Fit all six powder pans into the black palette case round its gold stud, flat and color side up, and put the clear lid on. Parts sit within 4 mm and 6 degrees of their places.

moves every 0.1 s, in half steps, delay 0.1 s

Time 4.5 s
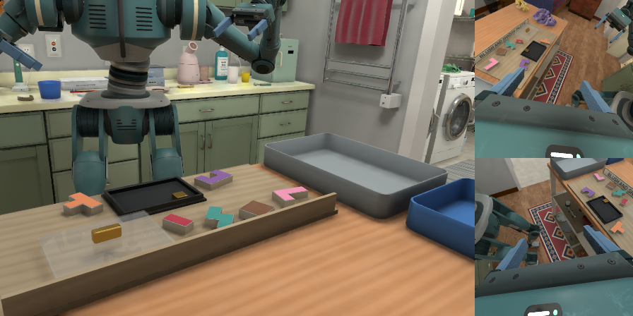C519 R378529481578560518534485407110e300542518 L491506518446552434422498563110e520528609

hold
B502502500
B506506500
B511512500
B517518500
B522523500
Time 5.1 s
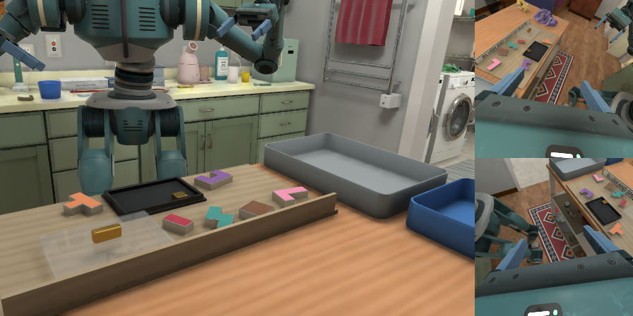C519 R382529479578560518534484407110e303542517 L494506516446552434422498563110e523528608

B527528500
B530531500
B532534500
B534536500
B534537499
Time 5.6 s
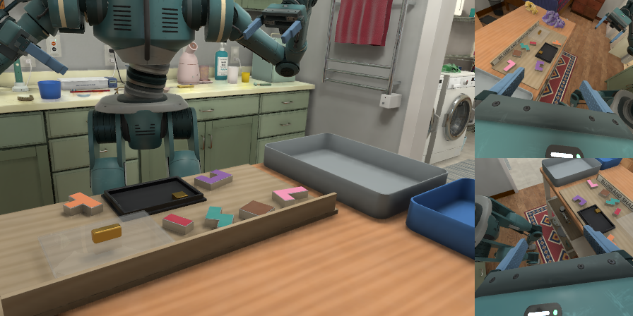C519 R401529468578560518534485407110e321542507 L514506505446552434422498563110e541528598

B534536499
B533535500
B531533500
B528529500
B523524500
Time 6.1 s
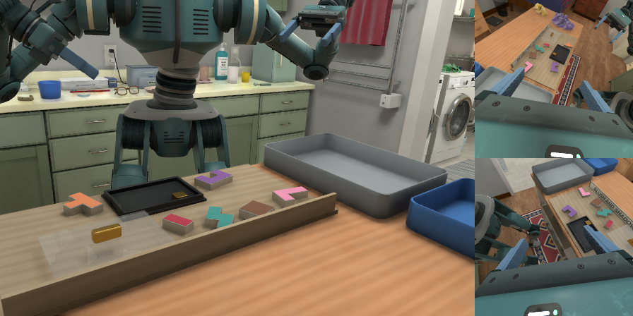C519 R424529456578560518534485407110e343542495 L536506493446552434422498563110e564528585

B518519500
B513514500
B508508500
hold
hold
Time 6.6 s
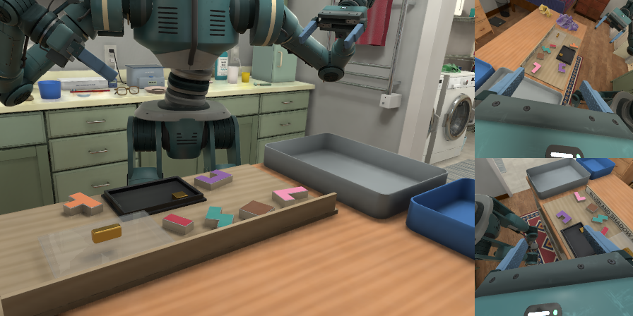C519 R433529451578560518534485407110e355542488 L546506487446552434422498563110e576528579

hold
hold
hold
R508504499500500500460
R519508498501500502460
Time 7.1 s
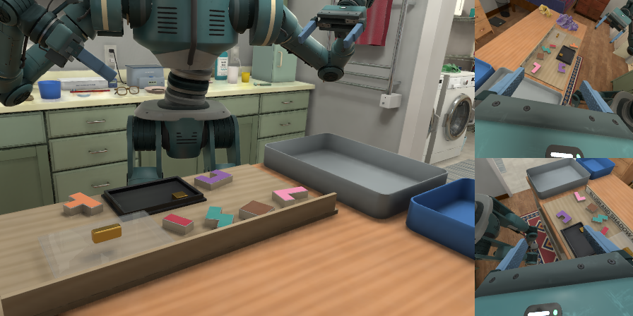C519 R433529451578560518534485407110e355542488 L546506488446552434422498563110e575528579

R539516494500500504460
R556524488501498506460
R572532486501498506460
R585538484501498508460
R591540484501498508465e569520454
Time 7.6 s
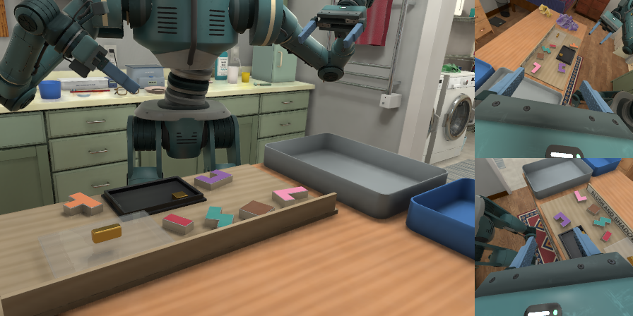C519 R447535449574564520536487408069e360543482 L546506487446552434422498563110e575528579

R593540483501498508500e577520455
R593540483501498508500e578516459
R593540483500498509500e578512464
R595540482500498509500
R596540484501500508500
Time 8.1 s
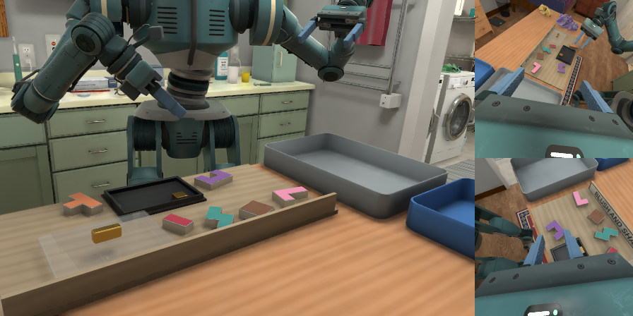C519 R472546445568570522539491409038e380547470 L546506487446552434422498563110e576528579

R593540483501500508500
R593538483501498508500
R593536483501498508500
R595532482501498508500e588488481
R595530482500498509500e589484485
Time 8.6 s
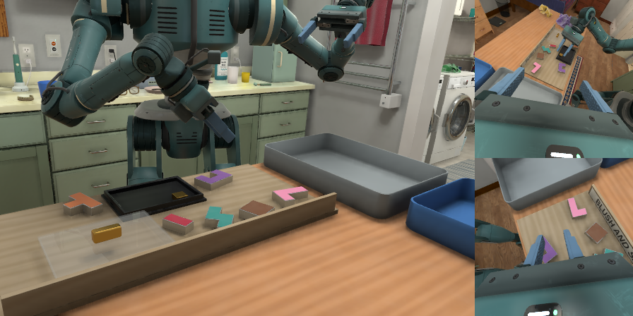C519 R496556441562574525542495409038e401546462 L546506487446552434422498563110e575528579

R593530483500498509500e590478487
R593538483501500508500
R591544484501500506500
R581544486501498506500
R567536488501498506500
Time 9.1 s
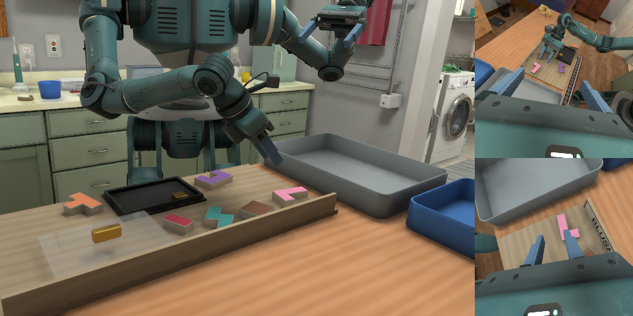C519 R521565437555579526544499410038e424540459 L546506487446552434422498563110e576528579

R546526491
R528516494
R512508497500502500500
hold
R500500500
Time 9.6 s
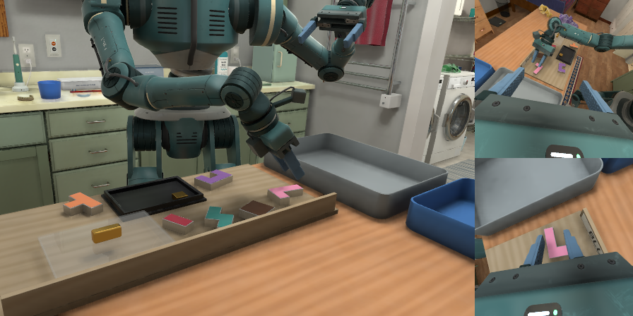C519 R529570435553580527545500410038e436534460 L546506488446552434422498563110e576528579

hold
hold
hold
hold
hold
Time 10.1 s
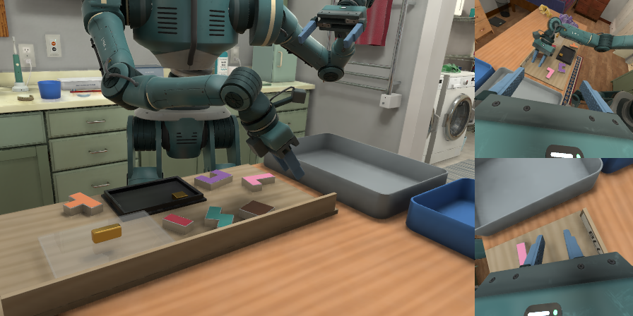C519 R529570435553580527544500410038e436534460 L546506488446552434422498563110e576528579

R492500508500498500500
R481500521
R466500541499496503500
R454500555499494503500e450542515
R447508563499494503500e444548522
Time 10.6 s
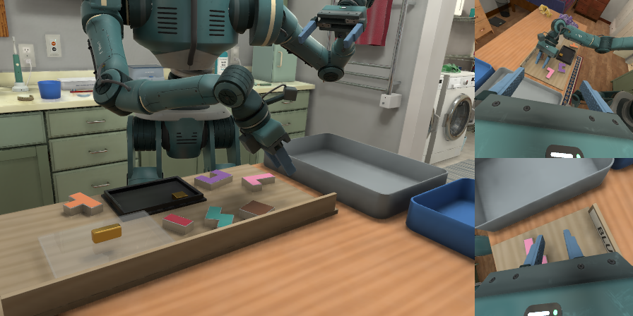C519 R524570441552581527546500411038e431538460 L546506487446552434422498563110e576528579

R449514562499496503500
R460514548499496503500
R474510531
R489506514
hold
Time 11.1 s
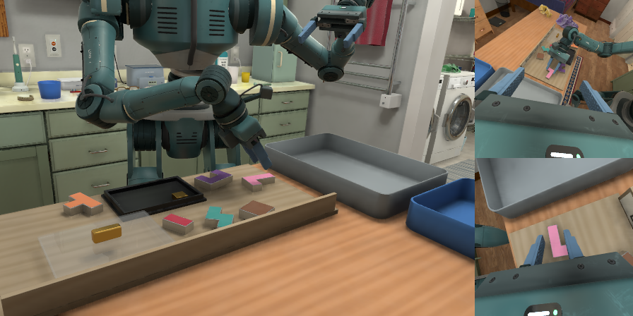C519 R514573453550582528549500413038e419547465 L546506488446552434422498563110e575528579

hold
R503512501500498500500
R503526501
R500532500502498499500
R500530500
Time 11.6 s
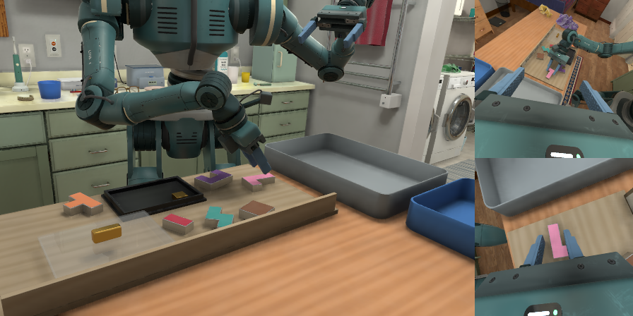C519 R514576454550582529550500413038e419548466 L546506488446552434422498563110e576528579

R497524499
R497514499498500501481
R499506498
R503502501500500500500
hold
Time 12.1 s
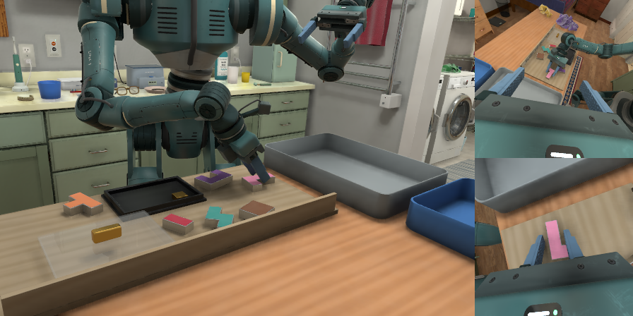C519 R514580453550582529550500413038e418549467 L546506488446552434422498563110e576528579

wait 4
R500500500500500500494
hold
hold
R500490500
R500478500
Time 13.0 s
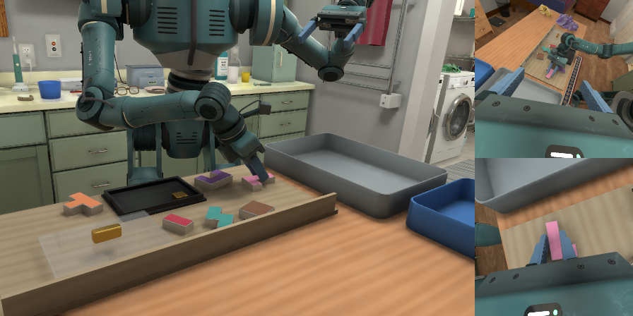C519 R514580454550582529550500413024e418549467 L546506488446552434422498563110e576528579

R497460497500506500500
R492450492500512500500e496496495
R486454489500522500500
R480468485500532500500
R474486481500538500500
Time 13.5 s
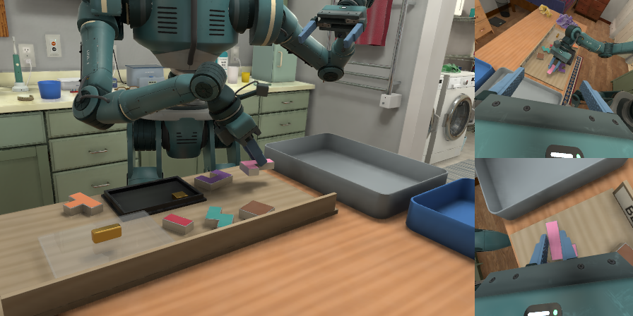C519 R512570452553582523539500408024e417548466 L546506488446552434422498563110e575528579

R475496478500538500500
R476500480501540502500
R476500480500540500500
R473502479500540500500e478520525
R473500479500540500500
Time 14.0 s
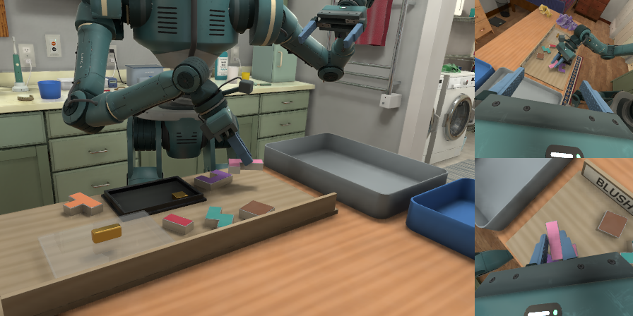C519 R505569446557582503504500400024e409552469 L546506488446552434422498563110e575528579

R474500481500538500500
R473500479500538500500
R473500479500540500500
R474500481500540500500
R474502481500540500500
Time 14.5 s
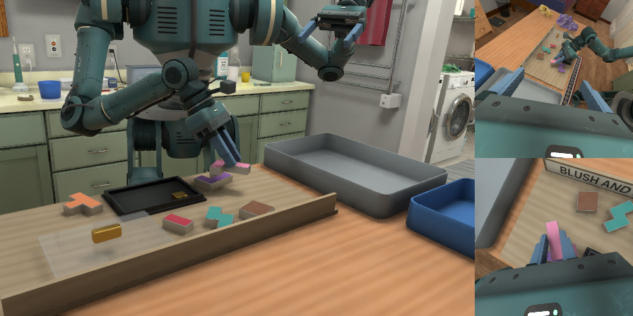C519 R498569441555582482468501405024e405556475 L546506487446552434422498563110e575528579

R473500479500540500500e494506511
R473500479500540500500e486496493
R473500479500540500500e480486478
R473500479500540500500e479480472
R472500482501540502500e483480470
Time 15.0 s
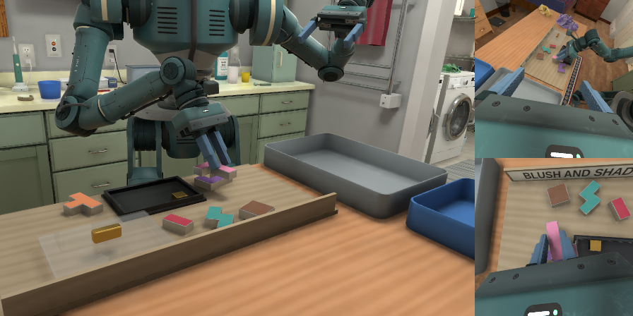C519 R491569435545582464436501423024e402556475 L546506487446552434422498563110e575528579

R471500480501540502500e486476467
R471500480500540500500e482468460
R471498480500540500500e482460453
R471500480500540500500e489458455
R471500480500540500500e496462460
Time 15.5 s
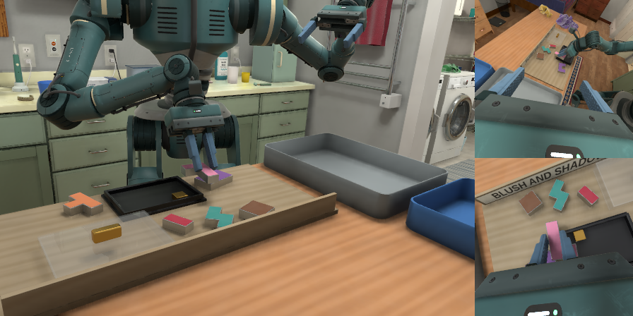C519 R484569430528582450413500451024e397549466 L546506487446552434422498563110e576528579

R472500482500540500500e502468469
R472500482500540500500e507474475
R472500482502540499500e507474477
R470500482502540499500e508472474
R470500482500540500500e509468472
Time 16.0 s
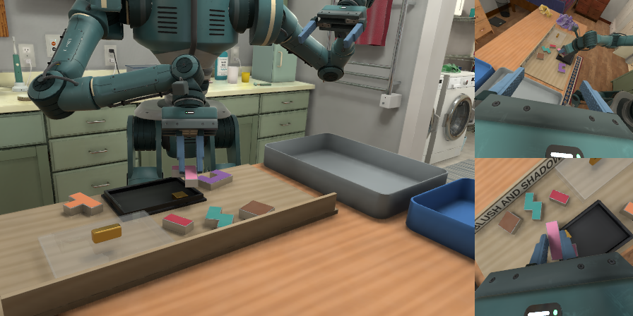C519 R476569424507582443401501489024e398539456 L546506488446552434422498563110e575528579

R472500482500540500500e510466474
R472498482500540500500e513466475
R473498483500540500500e511466475
R471500484501540502500e512466477
R471500484501540502500e513464479
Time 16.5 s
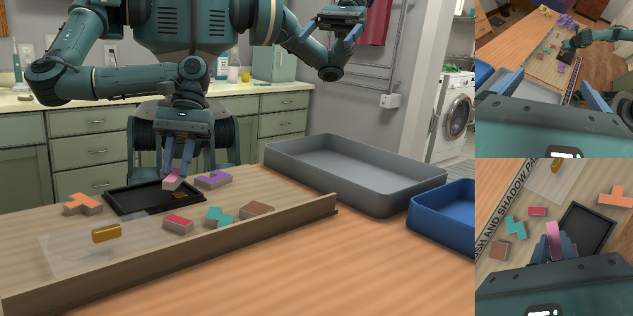C519 R468569419485582444403500526024e401530450 L546506488446552434422498563110e576528579

R471500484500540500500e511464480
R473498483502540499500e509464481
R473500483502540499500e510466483
R473500483500540500500e511466484
R471504484500540500500e511466484
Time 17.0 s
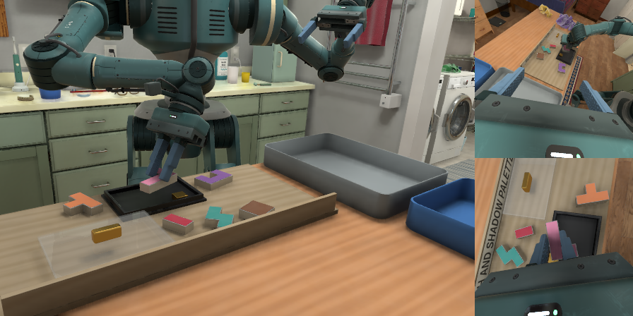C519 R461570415468582452417500556024e403522446 L546506487446552434422498563110e575528579

R474510485500538500500e510474489
R476518486500536500500e510482493
R483518490500526500500e509488496
R489514494500516500500e505494498
R494506496500508500500e502498499
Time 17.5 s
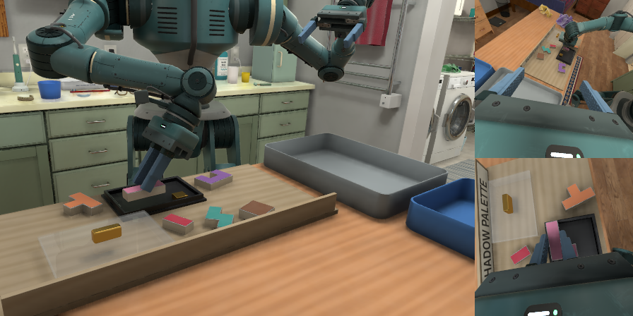C519 R455573412455582464437500578024e406516443 L546506487446552434422498563110e576528579

hold
hold
hold
R503504501
R503508503e505492498
R503510503498500501500e507488497
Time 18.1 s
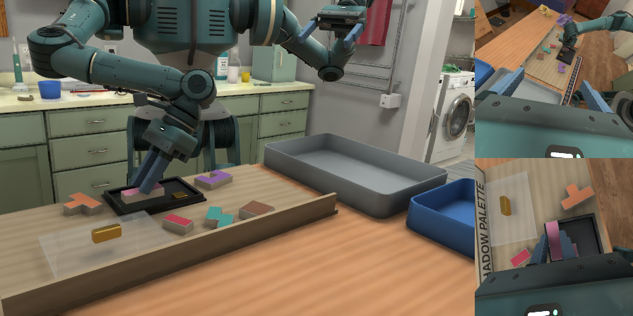C519 R455574412454582465439500579024e406516443 L546506487446552434422498563110e576528579

R502510499e505490498
R500512500
R500514500
R500516500
R500516496
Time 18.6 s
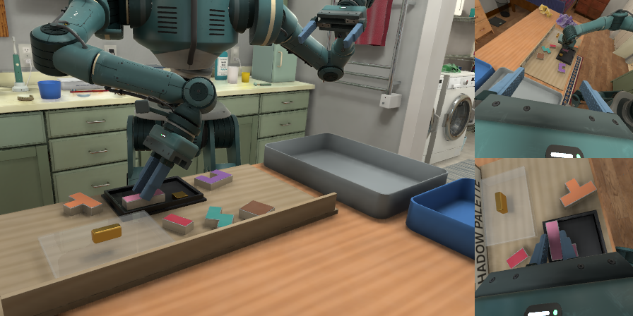C519 R455577412454581464439500579024e408515443 L546506487446552434422498563110e575528579

R500510496
R500506500
hold
hold
hold
R500502500500502500510
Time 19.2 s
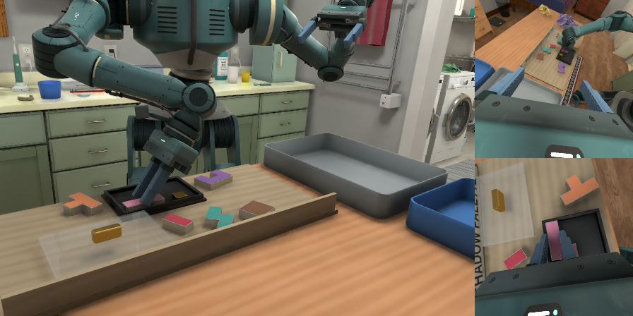C519 R455579411454581464439500579024e408516443 L546506488446552434422498563110e575528579

R500502500500502500507
hold
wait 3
R500490500
R500478500500498500500
R503460501500494500500e491466489
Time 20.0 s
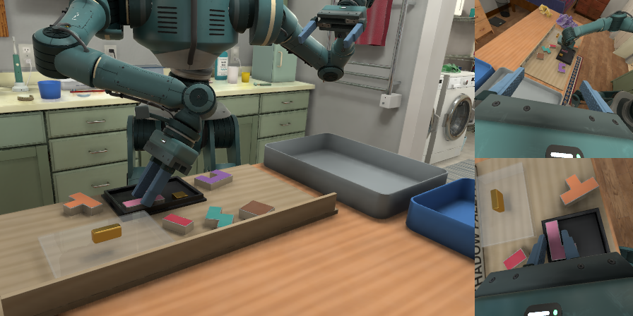C519 R455579412454581465439500580031e408516443 L546506487446552434422498563110e575528579

R505452507500488500508e494454485
R510458513500480500500e484460489
R513474519502472499500
R516488521502466499500
R519496522500464500500
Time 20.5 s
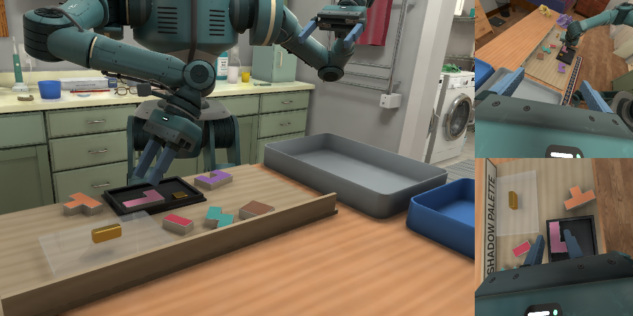C519 R457569414460582458429500570039e405508441 L546506488446552434422498563110e575528579

R519500522500462500500
R517502523502462499500
R517502523502462499500
R519500522502464499500
R519500522500464500500
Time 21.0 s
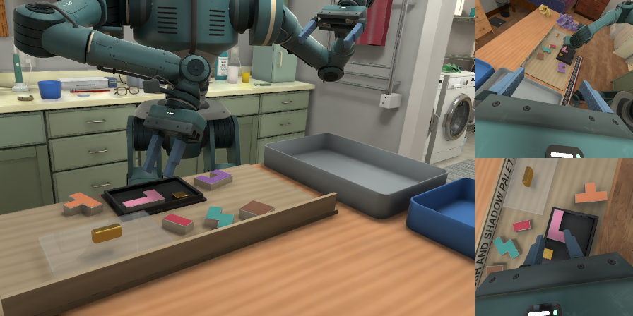C519 R462569420476582448409500542039e401506440 L546506488446552434422498563110e575528579

R519500522500464500500
R519500524502462499500
R519500524502462499500
R519500524502464499500e488486499
R519500524500464500500
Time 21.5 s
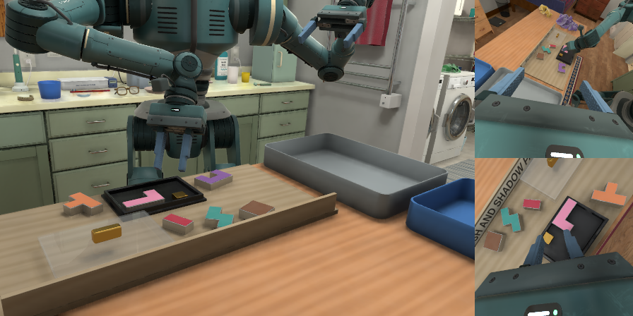C519 R467569426495583444400500509039e398504440 L546506488446552434422498563110e575528579

R518500525500462500500
R518502525502462499500
R519500522502464499500
R519500522501464502500
R518500525501462502500
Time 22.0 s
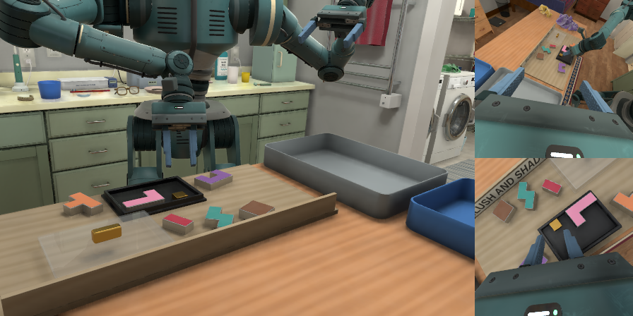C519 R472569433514583446403501475039e394502440 L546506488446552434422498563110e576528579

R518500527500462500500e489486500
R518500527502464499500e491484500
R518500525502464499500e492488501
R518502525500464500500e489490500
R518502525501464502500
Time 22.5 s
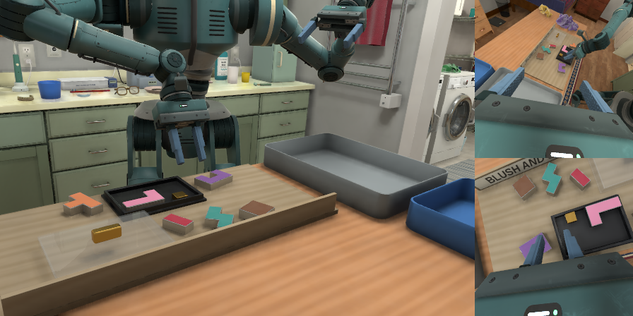C519 R476569440531584455417500444039e392499440 L546506488446552434422498563110e576528579

R518510525501464502500
R517516523500466500500
R512518517500474500500
R507514510502484499500
hold
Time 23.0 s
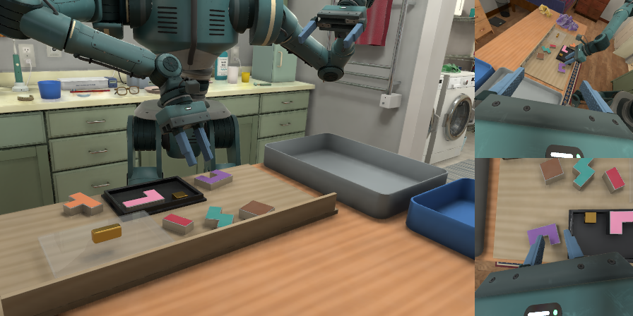C519 R480572446542584466438500422039e391498441 L546506488446552434422498563110e575528579

R501502502500498500500
R501500502
hold
hold
hold
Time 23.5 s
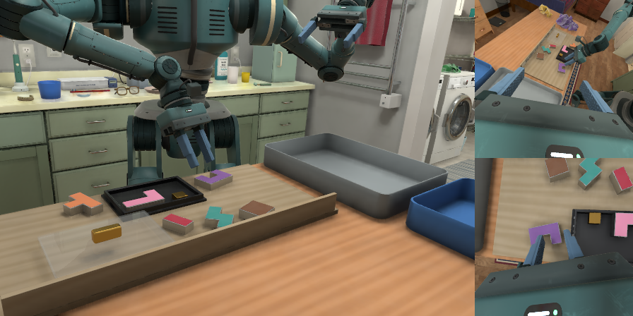C519 R481573447543584468440500420039e391498441 L546506488446552434422498563110e575528579

R500516500501502502500
R500530500502502504500e513512499
R500536500e513514499
R499530498
R498522501
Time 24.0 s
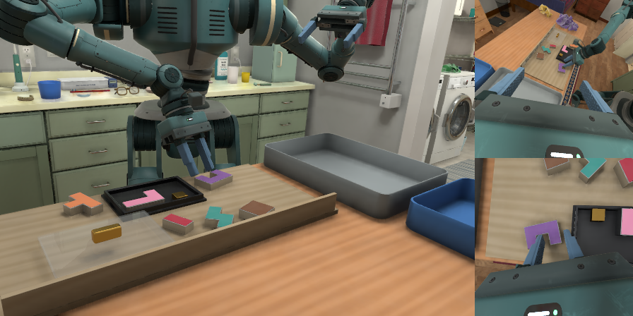C519 R481579447542585468440500420039e393502441 L546506488446552434422498563110e576528579

R498514501500500500481
hold
hold
R500500500
hold
R500500500500500500494
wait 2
R500492500
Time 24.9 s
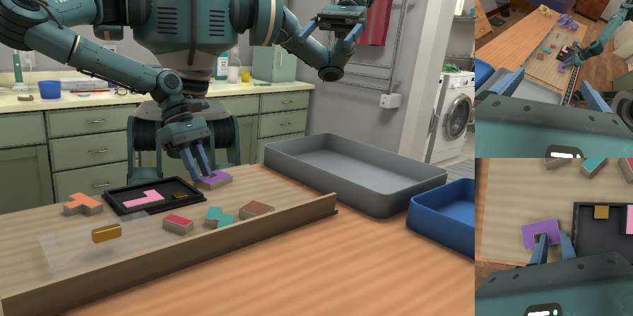C519 R481581447542585468440500420024e393503441 L546506488446552434422498563110e576528579

R500478500
R498460496500504500500
R493450494500512500500
R486454493500522500500e497478499
R480468489500530500500e497486499
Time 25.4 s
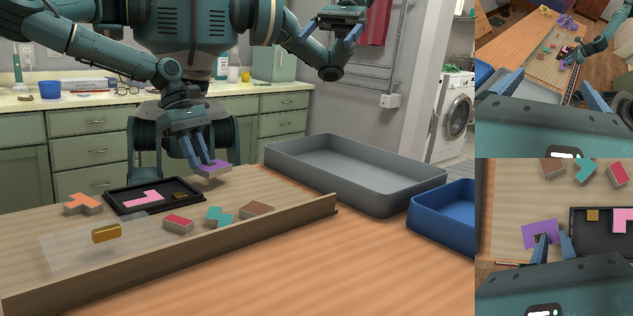C519 R480573446540585466435500424024e391499440 L546506488446552434422498563110e576528579

R478484486500534500500e497498499
R476494484500536500500e503510501
R474500485500538500500e504510500
R475500487500538500500
R475500487500538500500
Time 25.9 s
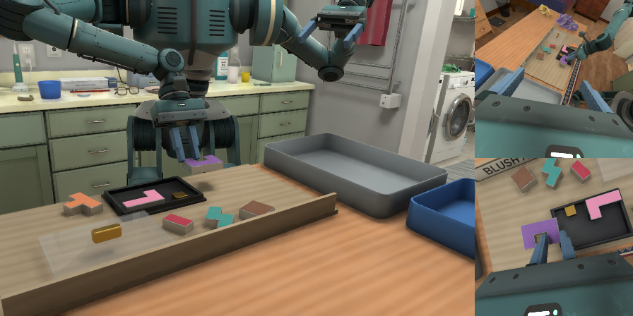C519 R473570442525585454413500452024e392499440 L546506487446552434422498563110e575528579

R474500485500536500500
R476500484500536500500
R474500485500538500500
R475500487500538500500
R475500487500536500500
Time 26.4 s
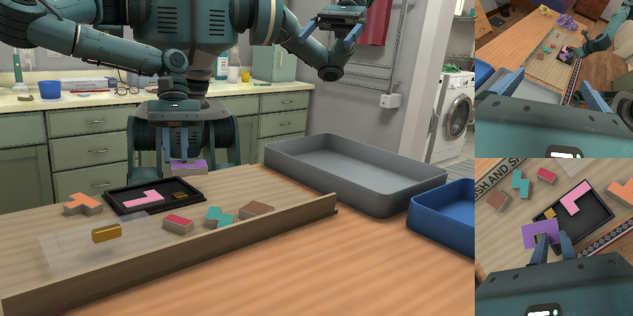C519 R467569438510585448402500481024e393502441 L546506487446552434422498563110e575528579

R475500487500536500500
R475500487500538500500e506504499
R473500488500538500500
R475500487500536500500
R475500487500536500500
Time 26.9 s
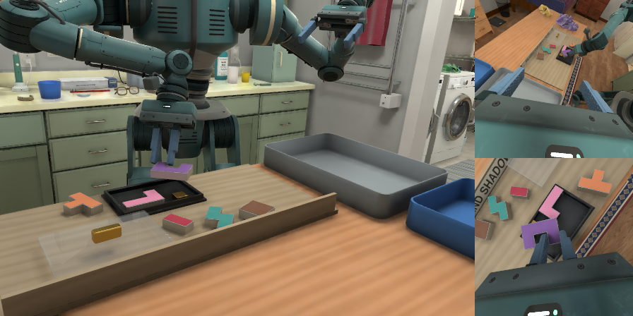C519 R460570435492585448401500514024e394504441 L546506487446552434422498563110e575528579

R475500487501536502500
R475498489500538500500
R475500489500538500500
R475500487498536501500
R473500488498536501500
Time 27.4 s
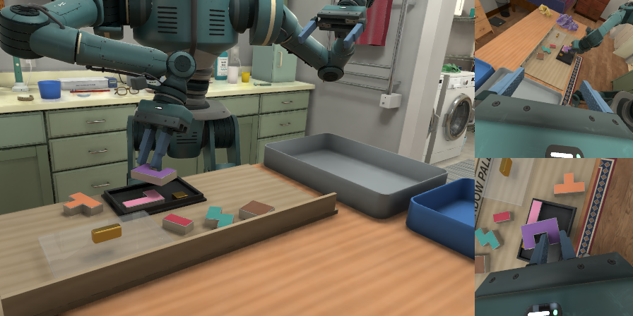C519 R453570431475585454412499547024e394507441 L546506488446552434422498563110e575528579

R475500489500538500500
R475504489500538500500
R475510489500536500500
R478516490500532500500
R483518492500524500500
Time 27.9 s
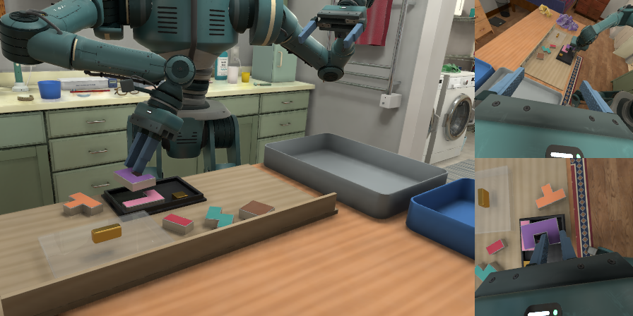C519 R447571428461585465432499573024e394510442 L546506488446552434422498563110e575528579

R489514496500516500500
hold
hold
R500500500
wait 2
R500504500498502501500
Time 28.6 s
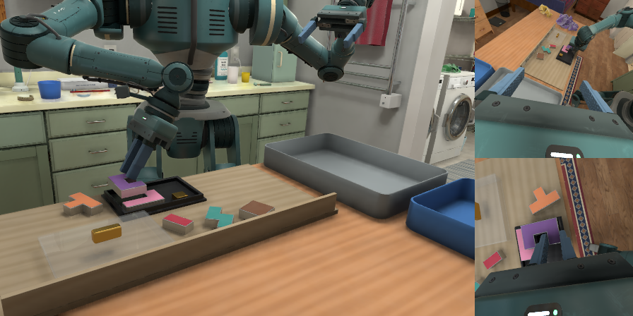C519 R445574428458585469440499580024e393512443 L546506487446552434422498563110e575528579

R500508500e505496498
R500512500
R499510498
R500514500
R500516500
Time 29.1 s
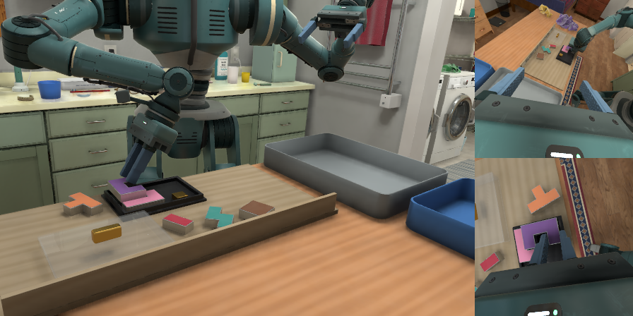C519 R444576427457585469440500580024e394512443 L546506488446552434422498563110e575528579

R500516500
R499514498
R500510500
R500504500
R500502500
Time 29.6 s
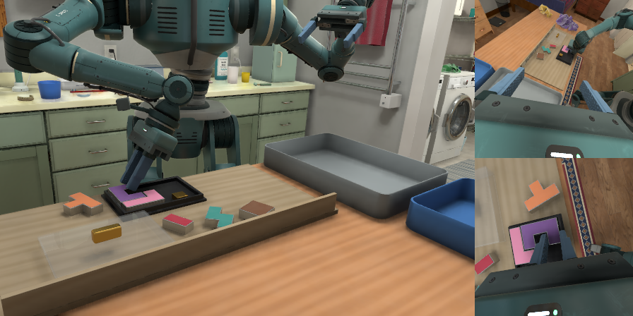C519 R445580427457585468440500580024e395514443 L546506488446552434422498563110e575528579

hold
R500502500500500500500
hold
R500502500500500500510
R500502500500500500507
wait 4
R500490500
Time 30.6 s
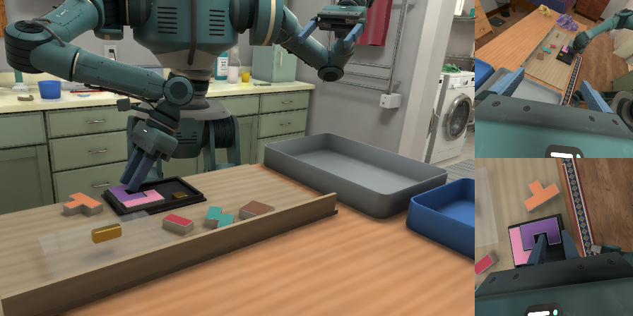C519 R445580427457584468440500580031e395514443 L546506488446552434422498563110e575528579

R500478500
R509462496500494500500
R520452491500488500508
R538460483498480501500
R552474475498472501500
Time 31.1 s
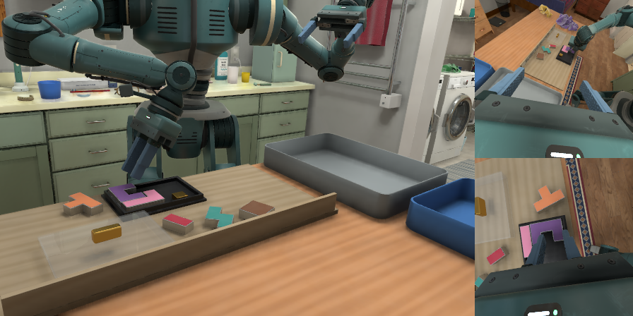C519 R447572426459584466436500577038e395511442 L546506488446552434422498563110e575528579

R561488471499468503500
R564496472499466503500
R566500471498464501500
R566498471497464499500
R566500471498464501500
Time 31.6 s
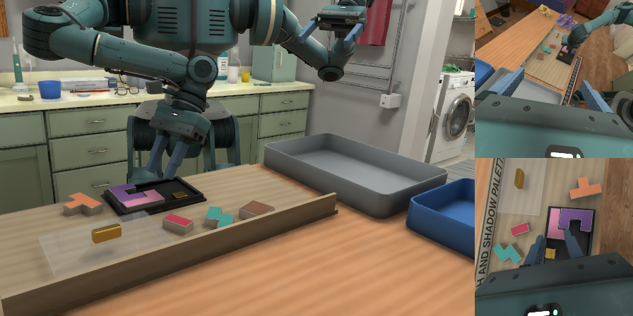C519 R464569419470583454416499554039e405507441 L546506488446552434422498563110e575528579

R566502471498464501500
R566500471498464501500
R566502471497464499500
R564510472497466499500
R559516474497468499500
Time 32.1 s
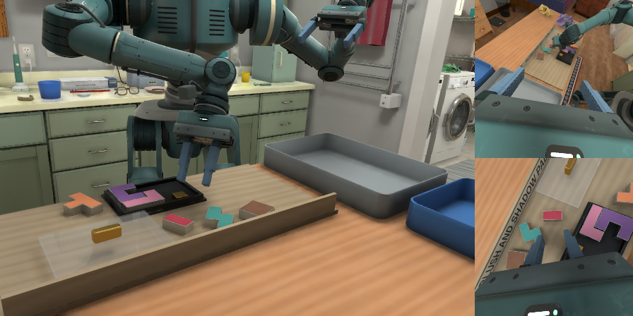C519 R481570411486582445403499524039e415505441 L546506488446552434422498563110e575528579

R545518482500474500500
R527514488500484500500
R515506494499492498500
hold
hold
